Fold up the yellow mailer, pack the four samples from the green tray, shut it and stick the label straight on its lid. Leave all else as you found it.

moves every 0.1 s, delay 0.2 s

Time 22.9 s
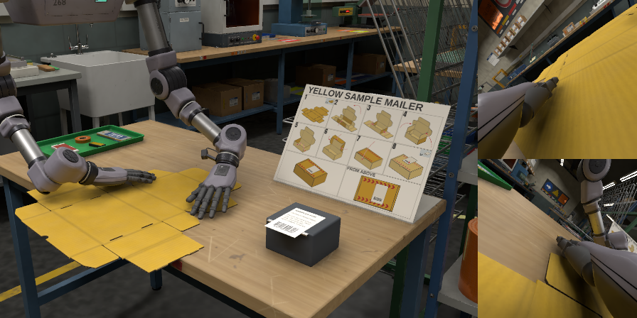C519 R417646579526594521573466560029t555604575i530643598m505652603r480645598l456622585e333567588 L482644549493597478530523593029t556396574i530358599m505347602r480356598l456378586e446572633

R494468473501501499500i500499500m500503496 L498466501502501500500i500499499
R491480459502501498500i500503495m500507493 L491464500502504499500i500502503m500499499
R490490450502501497500m500507493 L481474499501507500500i500502504m500498497
R488495447502501497500m500505495 L469488499500508501500i500501502m500498497
R488496446502502497500 L462498500500508500500
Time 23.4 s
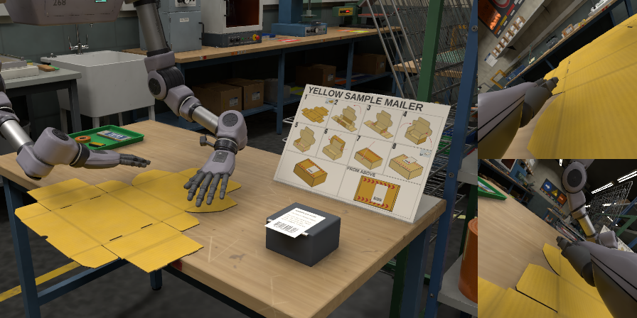C519 R414630567527594521573466559026t555604575i530639602m505650606r480645598l456622585e324567579 L479632550494598481534520592028t556396574i530357596m505349604r480356598l456378586e441573637

R488497446502502497500 L458503500501508500500m500499499
R489497447502501497500 L458504500501509501500
R490497448502501497500i500499500 L459504499500509501500
R490497449502501498500i500503496 L460505499500508500500
R488497447501502498500 L461511499500508500500
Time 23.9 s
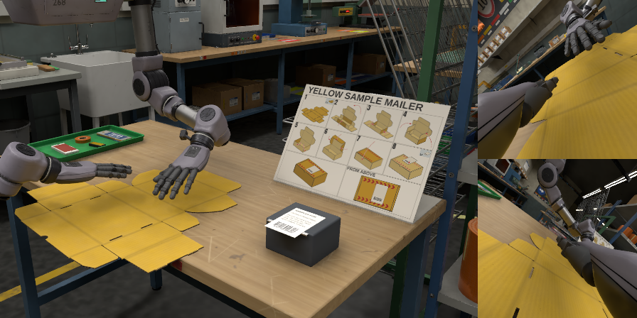C519 R408628541532591525573459555028t555604575i530640601m505654602r480645598l456622585e319568558 L460631550491598483546520586029t556396574i530357597m505347602r480356598l456378586e430574637

R488496447501502498500 L466517498500508500500
R489497447502501497500 L480526498501508500500
R490497448502501497500 L494531498501507500500
R491496447501502497500 L502527498500505500500
R491496451501501498500i500499500 L503519499500503500500m500501501
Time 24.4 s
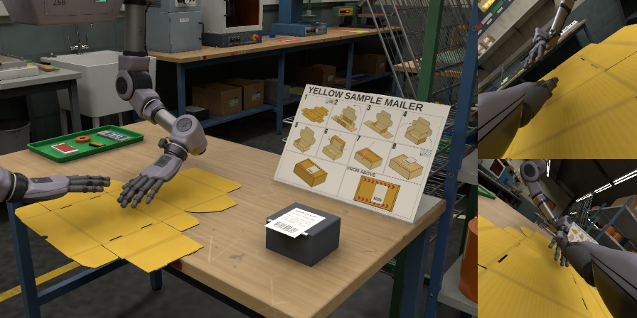C519 R401625511538588528571453552028t555604575i530640601m505654602r480645598l456622585e321564533 L442640549489598485560519578029t556396574i530357597m505347602r480356598l456378586e421574633

R493499471i500503496 L501514501m500501502r500501502
R497500490 L500510501503500499500i500502503m500505507r500502503
Lm500507509r500504505
R500500501 Lm500508510r500504505
Ri500499500 Li499505506m500507509r501505506
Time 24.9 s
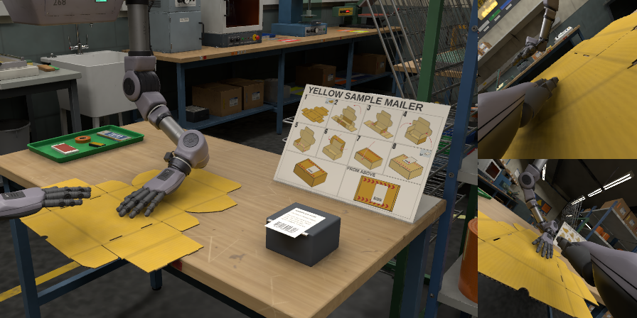C519 R398624494541586529571450550028t555604575i530640601m505654602r480645598l456622585e325562524 L443645548486597482563523574034t556396574i531353591m505341595r479351593l456378585e425573631

Ri500503496 Li499505507r501506507
R499501501 Li499506508m500507509r501506508
Li499507508m500508510r501507508
Li499509510m500509511r501507509
Lm500510511r501508509
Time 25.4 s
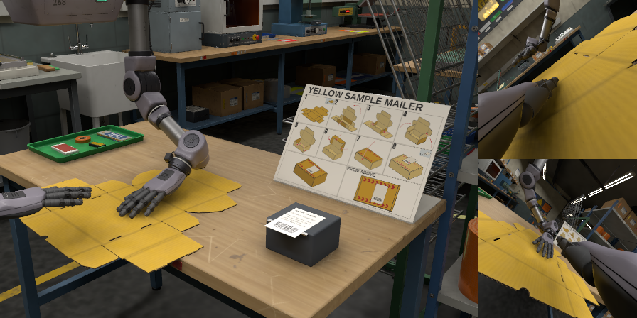C519 R398624494541587529571450550028t555604575i530640601m505654602r480645598l456622585e325562524 L443645548485597481563524574033t556396574i531353593m505342596r480352594l456378586e425574631

Ri500499500 Lm500511512r501508509
Ri500503496 Li499508509m500511513r501508508
Rt503498501i500502498l500500499 Li499509509m500511512
Rt519481511i499495505m500493506r500498502 Lm500513513
Rt521453530i498482515m500481515r501489510l501497504 Li499509509m500511512r501507507
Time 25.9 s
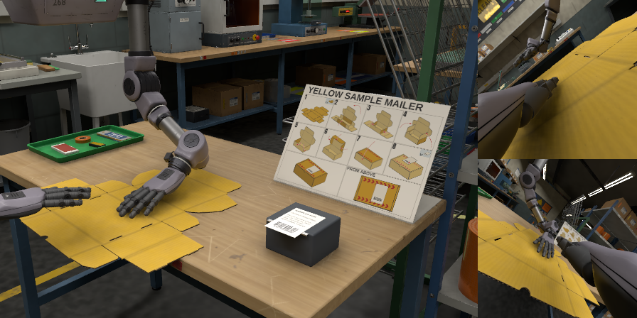C519 R398624494541587529571450550028t555604575i530639603m505654602r480645598l456622585e325562525 L443645548485597480563525574032t556396574i530355595m505344598r480354596l456378586e425574631

Rt501424544i497471521m500466520r503475519l502490511 Lm500513513r501507507
Rt457409541i497472517m500467516r503470519l503486514 Li499509509m500513513
Rt445427523m500472509r503473514l503486512 Lm500514514r501507508
Rt455461506i499491504 Lr501508508
Rt481480497m500492501l501494504 Li499509510m500514514
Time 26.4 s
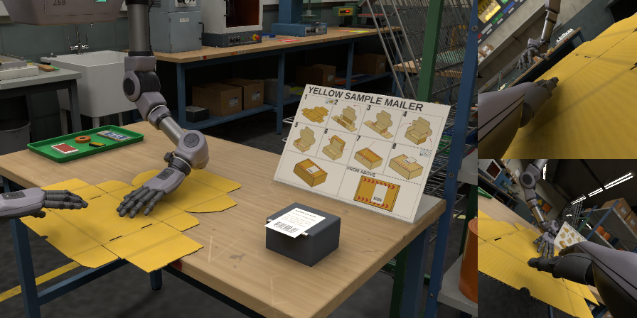C519 R398624494541587529571450550070t564533619i527614621m505622622r482622615l458614595e325562525 L442645548484597480563526573030t556396574i530357596m505345600r480355597l456378586e425574631

Rt489492497l501496503 Lr501507507
R499505501t494498499r500496500l501495503 L500511504m500514514
R498514501t495500500i500498501m500497500 L500513504m500514514r501507507
R500518503500501500500t498503501i500497501m500497500 L500514505i499508508m500515514
R505514507i500496501m500495500r500497500l500498501 Lm500515515
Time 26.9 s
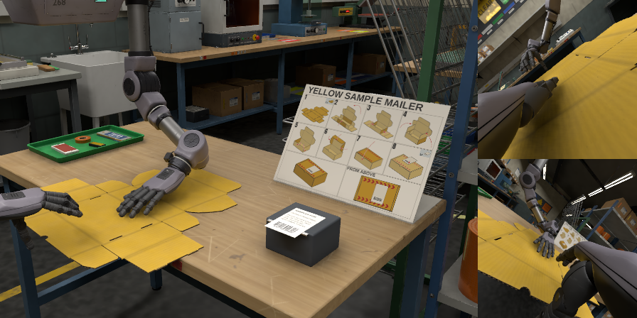C519 R397626494541587529571450550096t516490623i526605624m505606625r484605622l461601604e326563524 L442645547484597479563526573030t556396574i530357597m505345600r480356598l456378586e425573631

R510509512t500505501i499495501m500495500r501495500l501497501 Lm500516515
R514505516t500504500i500495500m500495500 Li499509509
R512498515t500504500i500496500m500495500r501494500l501497501
R508488510t500503500i500497500m500495500 Lm500517516r501507508
R505480507t500504500i500496500m500495500r501494500l500499500
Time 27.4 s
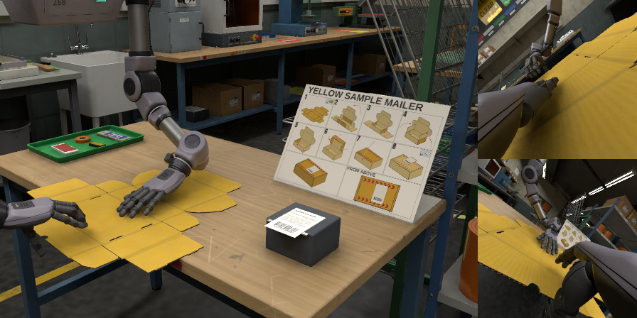C519 R401631498541587528571450550089t515495625i525599626m505600625r485599621l462594607e329565527 L442645547484596479563527573030t556396574i530356597m505345600r480356597l456378586e426574631

R507475509t500501500m500495500
R511475513i500497500m500495500r500495500l500499500
R514477515501500499500t501504501i500497500m500495500 Li499509509m500518517r501507507
R516482518i500496500m500495500r500495500l500499500
R519487521t502506502m500496500 L501513505
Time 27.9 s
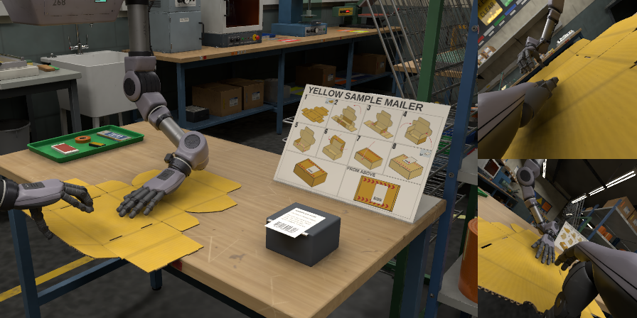C519 R405621503540587528572451550088t514490623i525593626m505592625r485592621l463588609e324565531 L442645547483596478563527573030t556396574i530357597m505346601r480356598l456378586e426574631

R520493522i500497500m500495500r500495500l500498499
R520498521i500496500m500496500r500496500l500500499 Lm500518517r501506506
R519504521i499494500m500495500r500495500 Lm500519517
R516508518t501505501i500496500m500496500r500496500l500498499
R514511516t501506502i500496500m500495500r500495500l501496500
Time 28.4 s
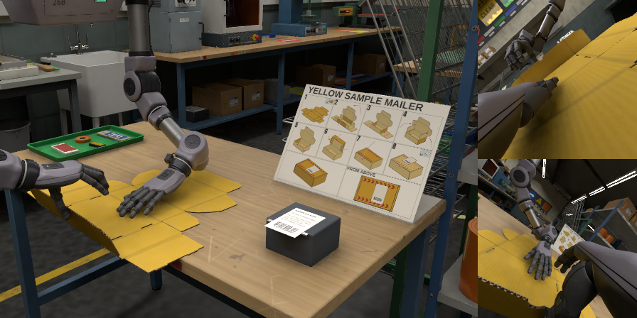C519 R414615512540587528571451550082t514490623i524588626m505585625r486585621l464583610e325567536 L442645547483596478563528573030t556396574i530357597m505346601r480356598l456378586e426574631

R512513514i500496500m500495500r500495500l501496500
R509512511i500496500m500495500r500495500l501495500 Lr501505506
R504509506t502509503i500496500m500496500r500496500 Lm500520517
Ri500495500
Rt502506502i500495500 Lr501505505
